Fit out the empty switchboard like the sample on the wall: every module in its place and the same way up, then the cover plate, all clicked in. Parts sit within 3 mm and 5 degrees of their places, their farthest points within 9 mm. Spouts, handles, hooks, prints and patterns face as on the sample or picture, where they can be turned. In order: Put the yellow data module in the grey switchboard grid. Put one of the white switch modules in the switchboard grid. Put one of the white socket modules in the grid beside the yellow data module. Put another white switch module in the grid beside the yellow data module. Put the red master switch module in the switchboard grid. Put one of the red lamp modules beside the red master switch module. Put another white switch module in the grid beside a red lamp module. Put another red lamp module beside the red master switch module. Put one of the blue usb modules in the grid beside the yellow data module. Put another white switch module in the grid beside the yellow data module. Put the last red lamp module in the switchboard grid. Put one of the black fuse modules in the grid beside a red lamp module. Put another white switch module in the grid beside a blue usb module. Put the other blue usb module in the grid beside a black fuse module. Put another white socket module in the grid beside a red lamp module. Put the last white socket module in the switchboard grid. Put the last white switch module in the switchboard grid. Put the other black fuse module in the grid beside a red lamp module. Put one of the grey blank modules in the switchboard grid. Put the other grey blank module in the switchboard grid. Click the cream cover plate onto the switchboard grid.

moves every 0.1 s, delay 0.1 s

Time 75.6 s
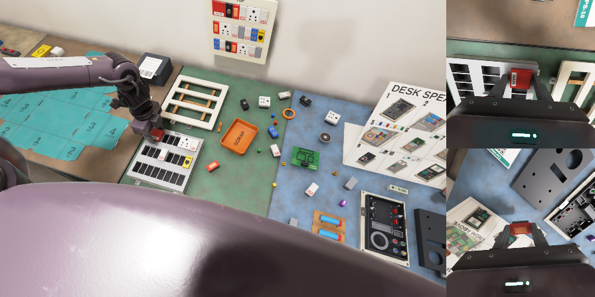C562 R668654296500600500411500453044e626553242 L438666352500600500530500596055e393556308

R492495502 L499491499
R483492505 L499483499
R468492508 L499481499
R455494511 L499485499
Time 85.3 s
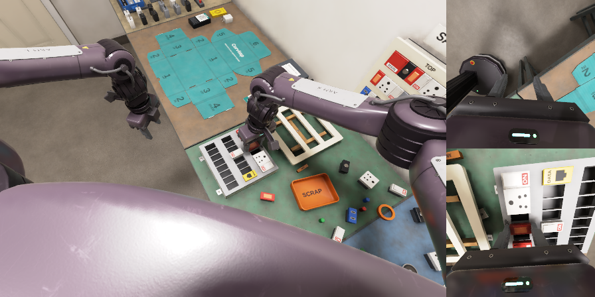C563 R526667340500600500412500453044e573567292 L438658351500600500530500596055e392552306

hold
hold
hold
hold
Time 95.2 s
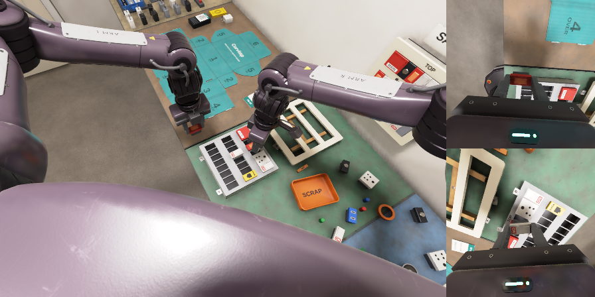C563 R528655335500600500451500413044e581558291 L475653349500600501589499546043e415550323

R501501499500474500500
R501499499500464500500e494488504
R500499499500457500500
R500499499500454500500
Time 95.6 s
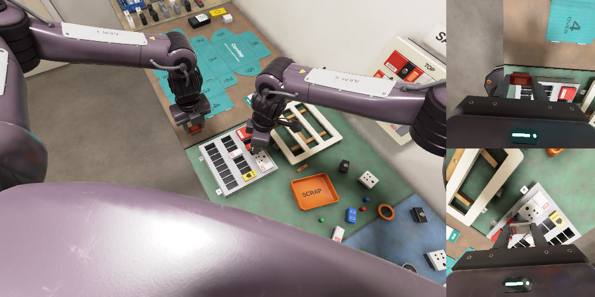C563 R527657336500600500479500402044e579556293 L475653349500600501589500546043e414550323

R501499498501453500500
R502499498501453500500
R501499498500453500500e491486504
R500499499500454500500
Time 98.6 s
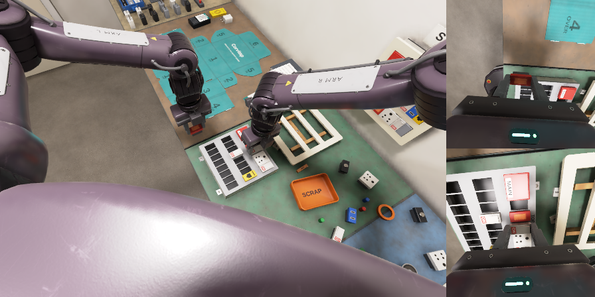C563 R528663335500600500588500547044e570545296 L476653349500600501589499546043e415549323

R501511498e501518500
R501515498e499518500
R501513498
R501515498
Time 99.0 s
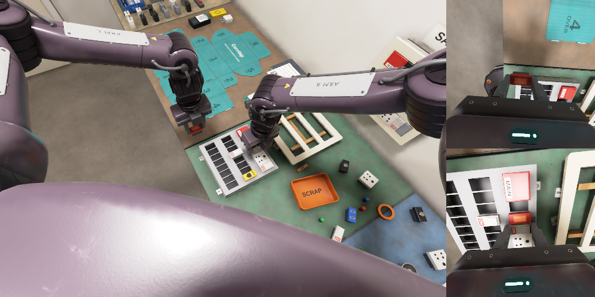C562 R528666336500600500588499547044e571550296 L476653350500600501589499546043e415550324

R501516498
R501512498
R501504498
R501498498
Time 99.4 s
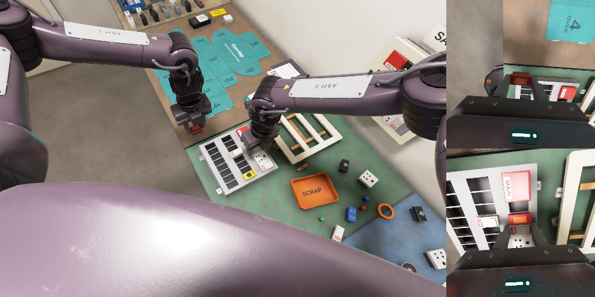C562 R528667337500600501588499547044e571551297 L476653350500600501589499546043e415550325

R501496498
hold
hold
hold
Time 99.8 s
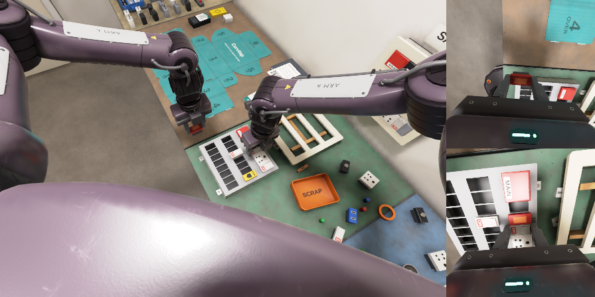C563 R528666335500600501588499547044e571550295 L476653349500600500589500546043e415549323

R501496498499500500512
hold
hold
hold
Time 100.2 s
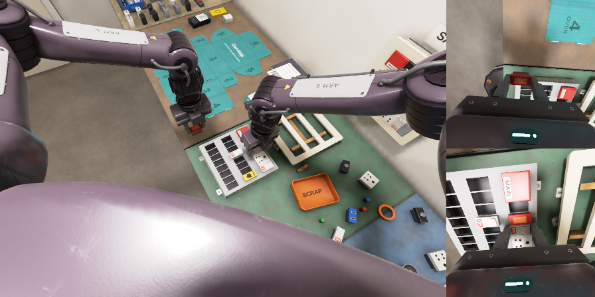C563 R528667335500600500588500547044e571550295 L476653349500600501589499546043e415549323

hold
hold
hold
hold
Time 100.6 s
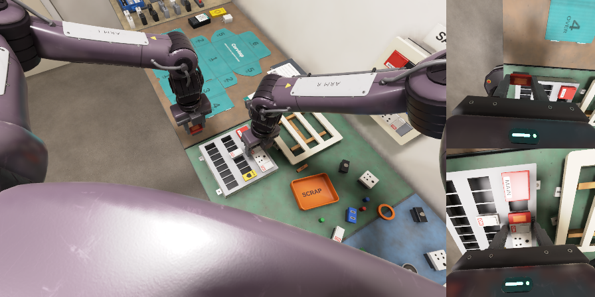C562 R528666335500600500588500547056e571550296 L476653349500600501589499546043e415549324

R500500498
hold
hold
R501492499 L508496498
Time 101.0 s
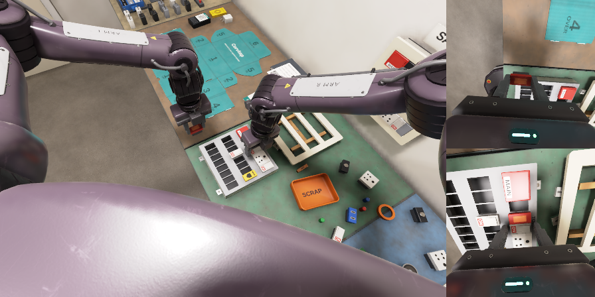C563 R528666335500600500588500547056e571550295 L476653349500600501589499546043e415549323

R503484498 L519495498
R516478493 L534495497
R531477487 L547498496499499500500
R541484483 L550503495
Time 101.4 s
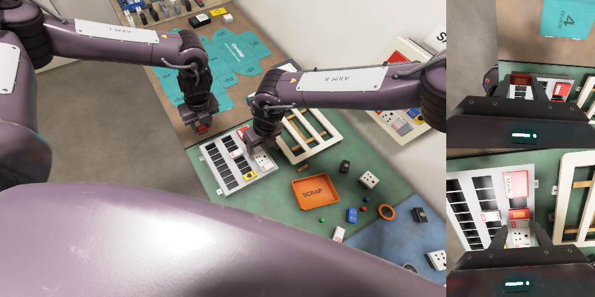C563 R531660334501600500588500547056e576545294 L484652349500600501589499546043e422550326

R546494481 L545508495e544507509
R543500481 L529511497501500500500
R537502483500500500500e532504482 L512511498
R524503489e524508486 L501507499
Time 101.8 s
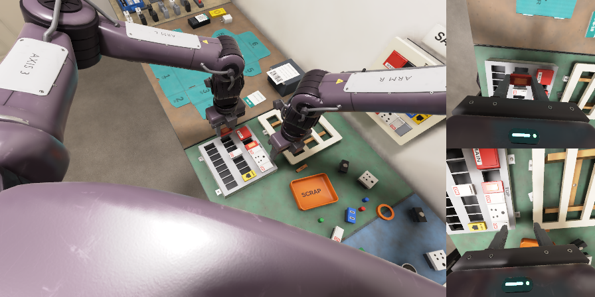C563 R548657327500600500588500547056e590540287 L501655348500600500588500547043e437553330

R513504493
R506502496
hold
R500499500
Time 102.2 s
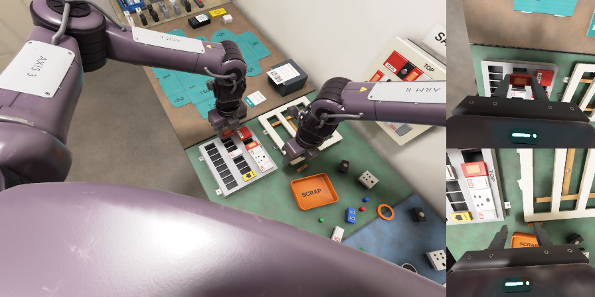C563 R556658324500600500588500547056e598542283 L502657348500600500588500547043e439554330

L500499498
L500500498
L499506498
L499511498
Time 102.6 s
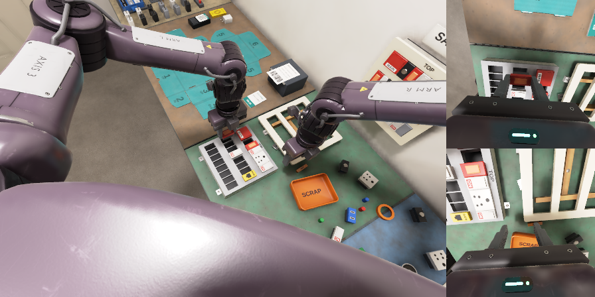C563 R556658324500600500588500547056e598542283 L502657348500600500588500547043e438554330

L499511498
L499508499
L500507500
L500507499
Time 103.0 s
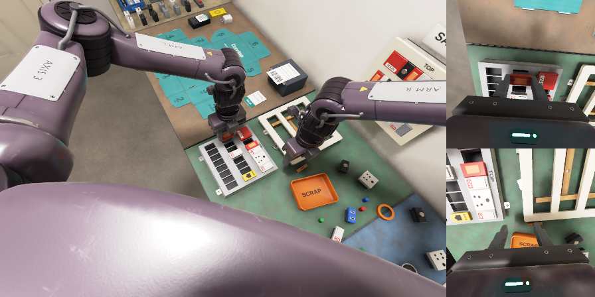C563 R556658324500600500588500547056e598542283 L502662347500600500588500547043e439557330

L499507498
L500510498
L501511498
L501512498
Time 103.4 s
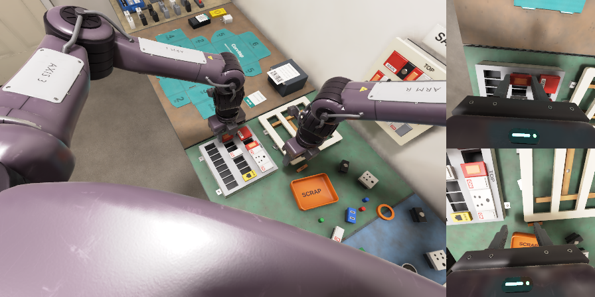C563 R556658324500600500588500547056e598542283 L502665348500600501588500547043e440558330

L500513497
L500515498
hold
hold
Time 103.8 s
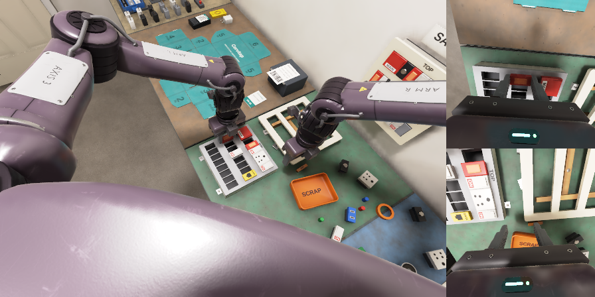C562 R557658324500600500588500547056e598542284 L502667349500600501588500547043e441560330

L500504497
L500498497
L500496497
hold
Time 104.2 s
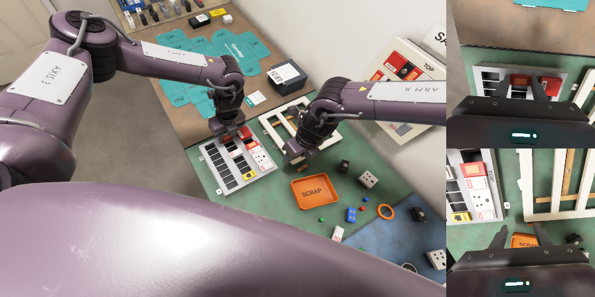C563 R556659324500600500588500547056e598542283 L502667348500600500588500547043e441560329

hold
hold
L501496497500500500512
hold
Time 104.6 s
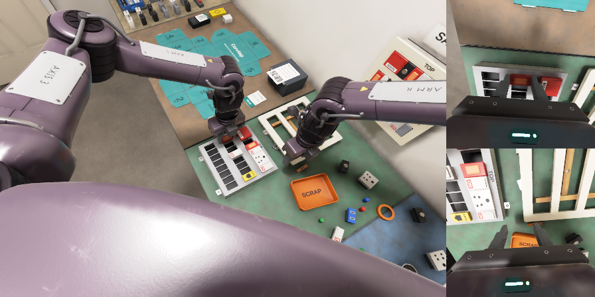C563 R556658323500600500588500547056e598541283 L502667347500600500588500547043e440560329

hold
hold
hold
hold
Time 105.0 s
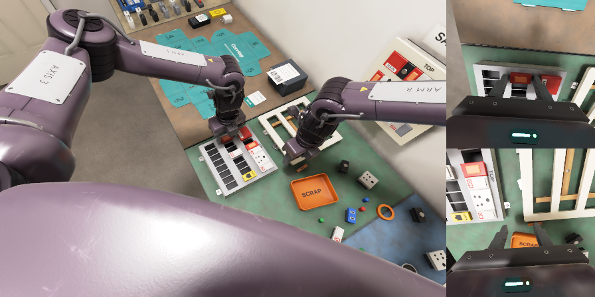C563 R556658324500600500588500547056e598542283 L502666347500600501588500547055e440559330

hold
hold
hold
hold
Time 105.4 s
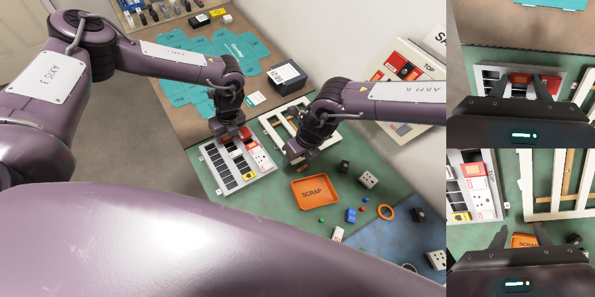C563 R556658324500600500588500547056e598542283 L502666347500600500588500547055e440559329

hold
hold
L499500500
L498500500
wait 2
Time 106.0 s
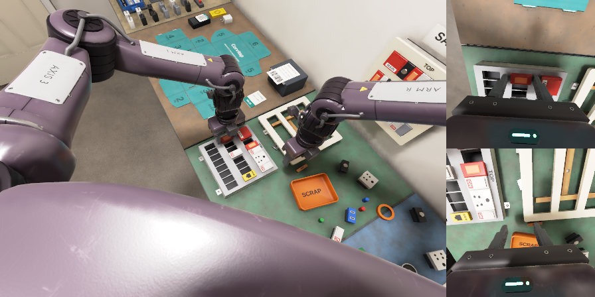C563 R556658324500600500588500547056e598542283 L502666348500600500588500547055e440559329

hold
R504497501500502500482 L500490499
R509495506500505500500 L502482497500498500500
R519495514500509500500 L513478490500491500500
R529497521500512500500 L525479481500485500500
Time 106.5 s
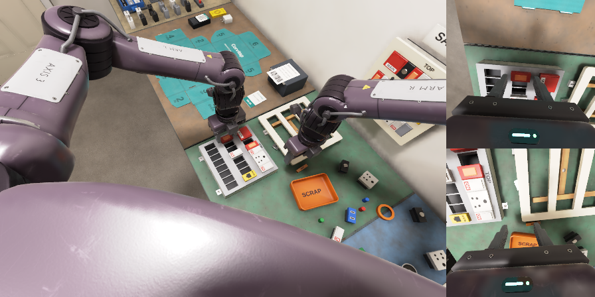C563 R558657325500600500590500544056e598541283 L502663347500600500588500548055e439558330

R535499525501514500500 L536486473500483500500e527501501
R537500527501514500500 L542494469500483501500
R534500524500513500500e501515502 L541499470500483501500
R528500520500511500500 L536502472500485500500
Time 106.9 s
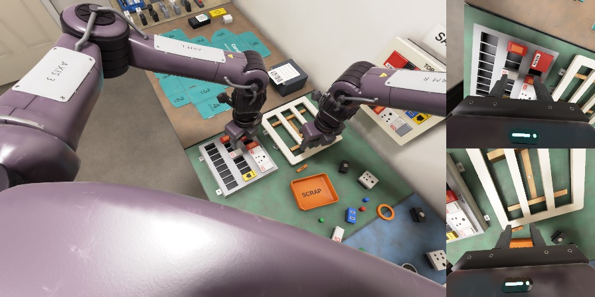C563 R570657335500600500596500528038e600543282 L514657339500600500576500565055e449558330

R518500513500508500500 L524504480500489499500
R509498508501507499500 L512503489500492499500
R503498503501516499500 L503502495500487500500
R500499501500529500500 L500501498500480500500
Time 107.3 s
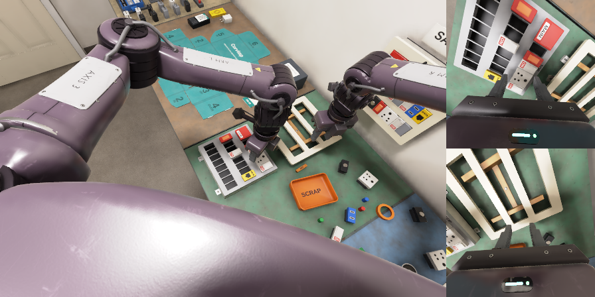C563 R581657343500600500599500511038e599547282 L528658329500600500560500580055e459562328

R499500499500541500500 L499500500500472500500e500504499
R499500499500548500500 L499500500500467500500e501498500
R500500498500551500500 L499499499500465500500
R499499498500552500500e499510500 L499499499500466500500e500504499
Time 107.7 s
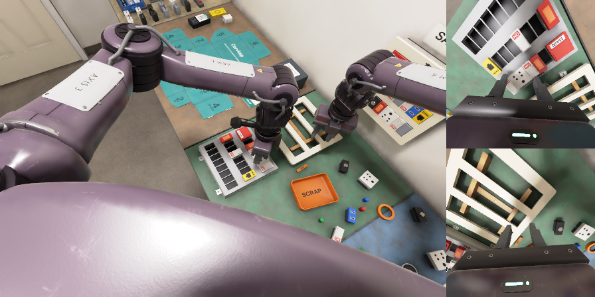C563 R582657344500600500593500464038e601551281 L528658329500600500530500595055e460563328

R499499499500553500500 L498500499500472500500e501499500
R499499499500553500500 L499499499500481499500e502494501
R499499499500552500500 L499499499500491499500
R499499499500552500500 L499499500500497500500
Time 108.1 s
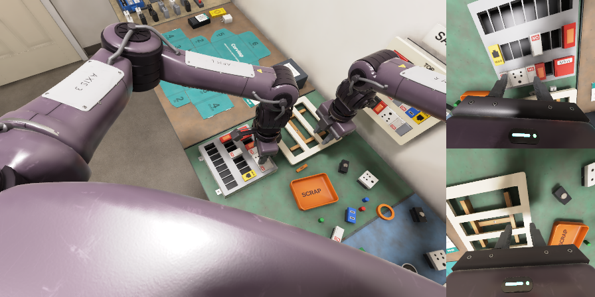C563 R582657344500600500530501405038e602556279 L528658328500600500482500598055e460563328

R498499499499552500500
R499499499499552500500 L499499499
R499499499500552500500e497509501
R499499498500552500500
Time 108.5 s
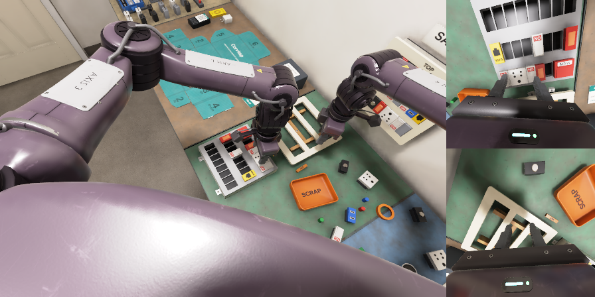C563 R582657344500600500453500412038e602561278 L528658329500600500479500598055e459563328

R498499498500552500500
R499499499500552500500
R500499499500553500500
R499499499500550500500
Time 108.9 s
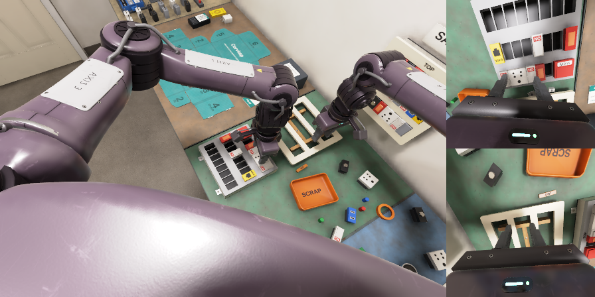C563 R582657344500600500407500463038e603565276 L528658329500600500480500598055e459563328

R499499498500540500500e496504503
R498499499500528500500
R499499499500514500500
hold
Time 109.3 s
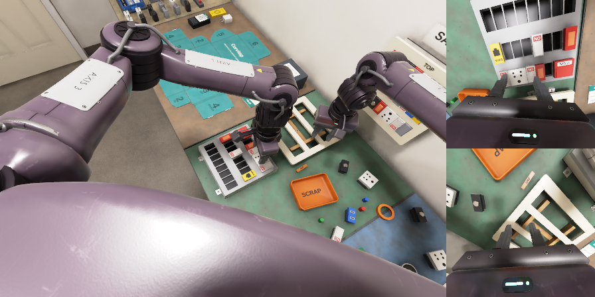C563 R582657344500600500405500532038e602568276 L528658329500600500480500598055e459563328

hold
R499499499500500500500
B500500499
B500497492
B499492480
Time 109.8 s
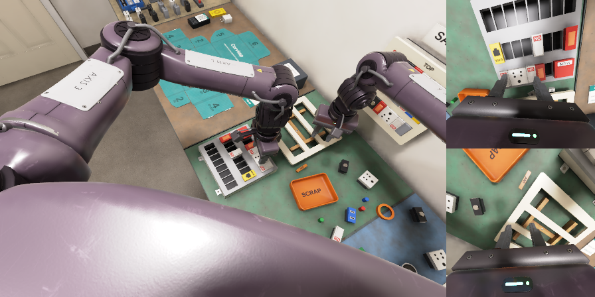C563 R582657344500600500407500536038e602568276 L528658328500600500480500598055e459563328

B499486465
B498481452
B497477441
B497475434
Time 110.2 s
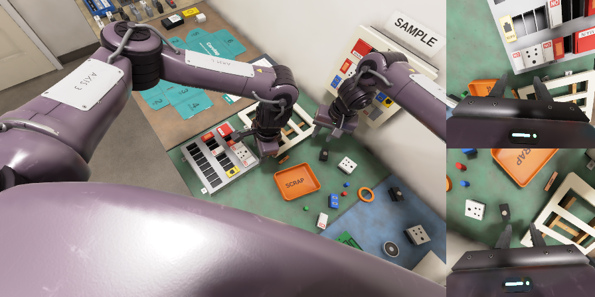C563 R583657343500600500407500536038e604568275 L529658328500600500480501598055e461563327

B497473430
B496473429
B496473430
B496475435
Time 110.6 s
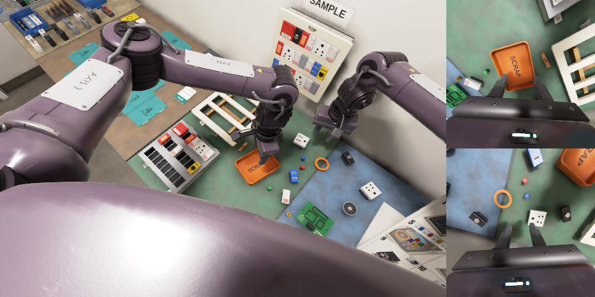C563 R582657343499600500407500536038e599568279 L528658328500600500480500598055e455563327

B497478442
B498483453
B499487465
B499492480
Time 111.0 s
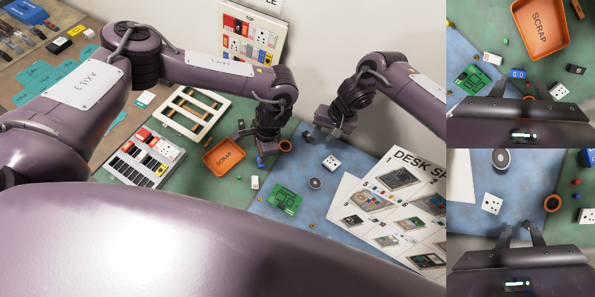C562 R581657344499600500407499536038e599568278 L527658329500600500480500598055e456563328

hold
hold
hold
hold
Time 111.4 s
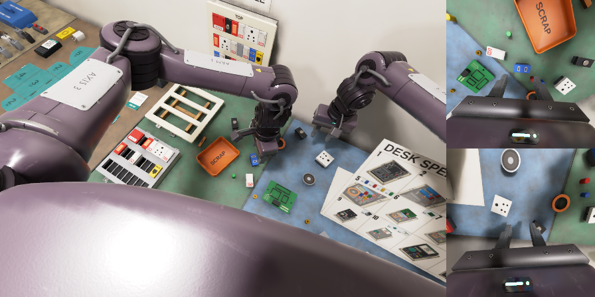C563 R581657344500600500407500536038e602568276 L528658329500600500480500598055e459563328

hold
hold
hold
hold
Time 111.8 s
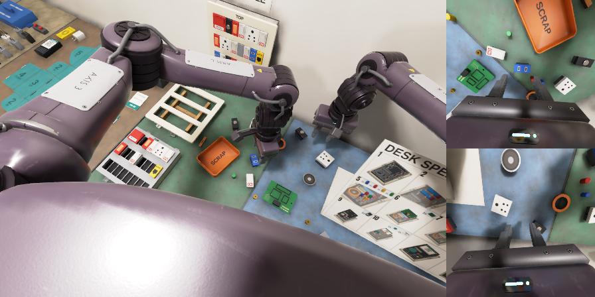C562 R582657344499600500407500536038e602568276 L528658329500600500480500598055e459563328

hold
R498499501501498500500 L496506500
R499499504503495500500 L495513501
R500500508505490501500 L495515501
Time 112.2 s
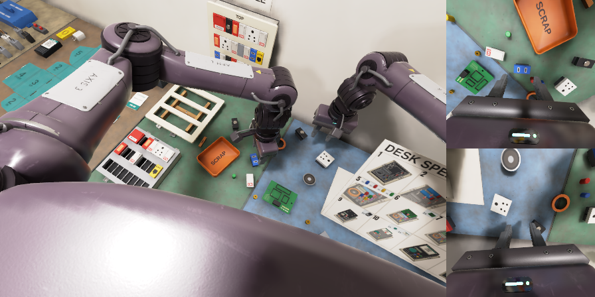C563 R582657344499600501406499534038e602568276 L528660329500600500480500598055e459563328

R499500511507487502500 L496512500
R498500512508485502500 L496507500
R499500512509484503500
R501500511509484504500
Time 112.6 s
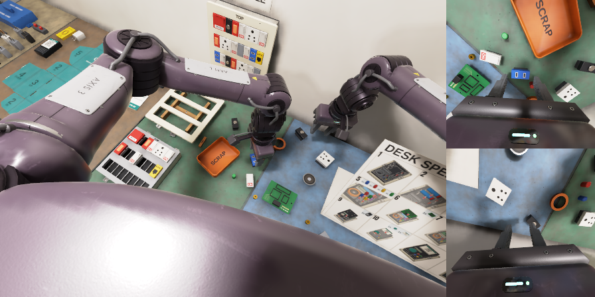C563 R582658350495599511401494513038e604568274 L526665329500600500480500598055e459566327

R503500508509484505500
R509499502509485505500
R515499495508486506500
R524499485507487507500
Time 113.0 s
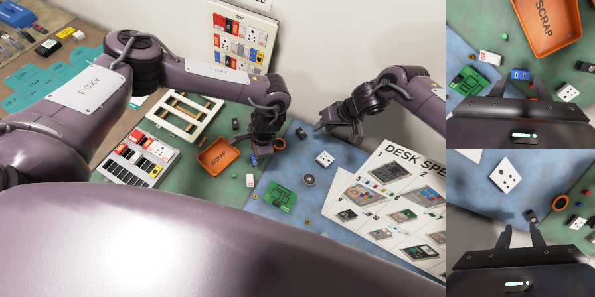C563 R585658352484596522402486488038e609568268 L526665329500600500480500598055e459566327

R531498476506489506500
R536498472505492505500
R538499470503495504500e515494475
R541499471e512491479
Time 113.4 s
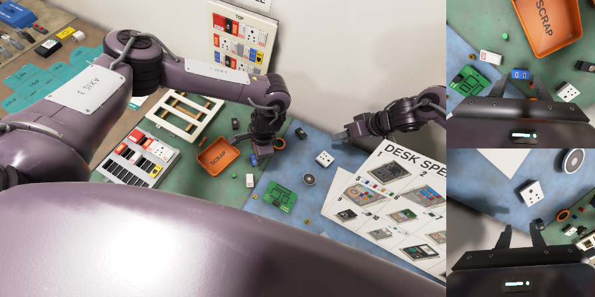C562 R599658342472592526406479472038e618567255 L526665329500600500480500598055e458566327

R541498472501499501500
R542498474501501501500
R544499475500504501500
R544499477500506499500
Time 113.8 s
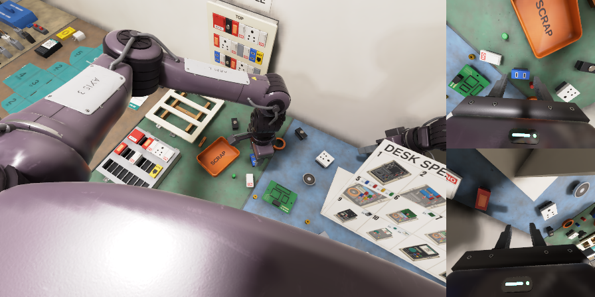C562 R616658332470591527407478471038e623564245 L526665329500600500480500598055e458566327

R543500478499508498500
R540503481498511497500
R536507484497514495500
R527511490496515494500
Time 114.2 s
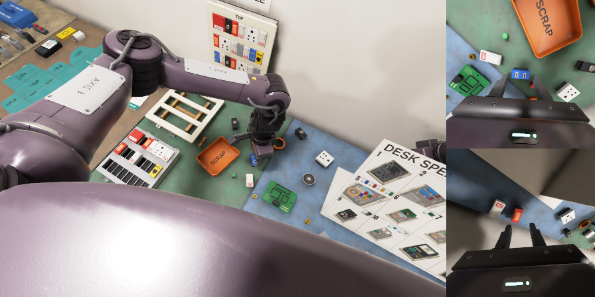C562 R638659322477593529403481486038e625563239 L526665330500600500480500598055e458566328

R519513494495516494500
R510511497494515494500
R505507499494514494500
R502504499493514495500
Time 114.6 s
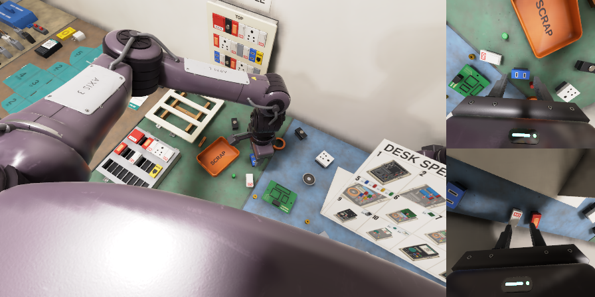C562 R646664320492596525401489510038e624565239 L526665330500600500480500598055e458566328

R501502498492513496500 L499499499
R501499498491511496500e493499522
R501497497491509497500
R500496498494507498500
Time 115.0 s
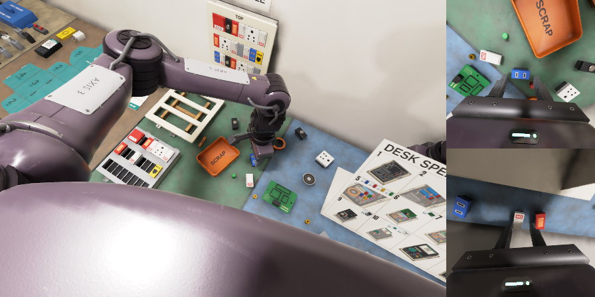C562 R647665319502599514404498529038e623565245 L526665330500600500480500598055e458566328

R499497497496504499500
R499497498498502500500
hold
hold
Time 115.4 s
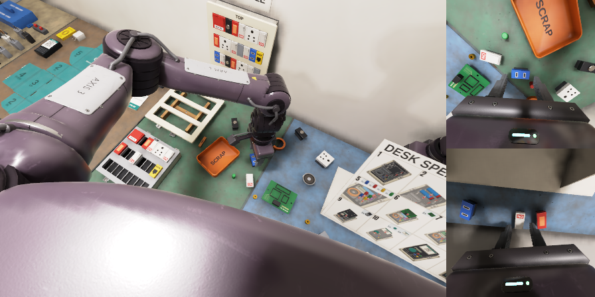C562 R647664319503600508406500535038e621565249 L526665329500600500480500598055e458566327

hold
hold
R498499499
R496499499 L498500500
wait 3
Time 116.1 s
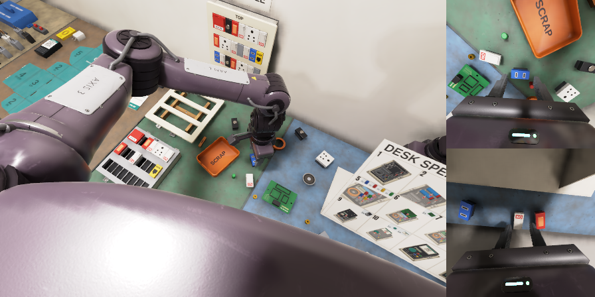C562 R647665319503600508406500535038e621565249 L526665330500600500480500598055e458566327

R501507498500502500500 L499507498500499500500
R503514497500503500500 L499515498
R501516497500502500500 L499516499
R499514498 L499513500
